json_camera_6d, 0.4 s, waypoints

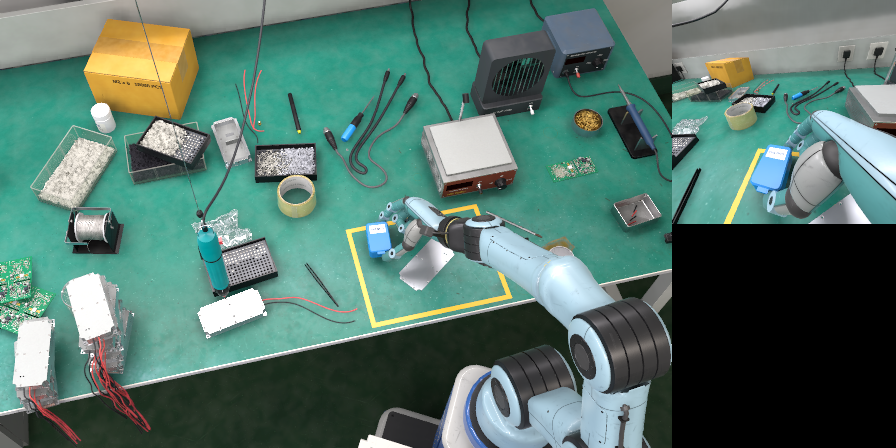R 105 27 1624, -63 47 62, -13 -85 51, 44, tips 18 13 148, 17 95 149, 7 54 75, -12 51 67, -26 50 60. Camera 1438, -1 -52 -86
{"arm": {"position": [0.105, 0.027, 1.624], "rotation": [-0.767, -0.239, -0.596, -0.130, -0.851, 0.509], "gripper": 0.044, "thumb": [0.018, 0.013, 0.148], "index": [0.017, 0.095, 0.149], "middle": [0.007, 0.054, 0.075], "ring": [-0.012, 0.051, 0.067], "little": [-0.026, 0.050, 0.060]}}

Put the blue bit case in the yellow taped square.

{"arm": {"position": [0.110, 0.046, 1.631], "rotation": [-0.768, -0.235, -0.596, -0.141, -0.845, 0.516], "gripper": 0.028, "thumb": [0.019, 0.033, 0.146], "index": [0.019, 0.074, 0.146], "middle": [0.007, 0.053, 0.075], "ring": [-0.012, 0.051, 0.067], "little": [-0.025, 0.049, 0.061]}}
